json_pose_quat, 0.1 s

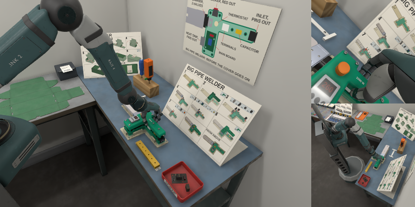R 439 -411 871, 0 -4 -100, 68 -73 3, 33, tips 16 20 124, 21 67 125, 4 67 126. Base. Camera -263 -524 1520, 79 11 -61, 14 -99 1
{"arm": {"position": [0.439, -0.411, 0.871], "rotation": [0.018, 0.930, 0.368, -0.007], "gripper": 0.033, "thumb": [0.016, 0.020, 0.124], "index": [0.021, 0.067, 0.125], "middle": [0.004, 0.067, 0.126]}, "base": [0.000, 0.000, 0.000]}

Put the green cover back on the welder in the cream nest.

{"arm": {"position": [0.440, -0.408, 0.869], "rotation": [0.010, 0.931, 0.364, -0.004], "gripper": 0.018, "thumb": [0.016, 0.040, 0.119], "index": [0.021, 0.055, 0.122], "middle": [0.004, 0.060, 0.123]}}
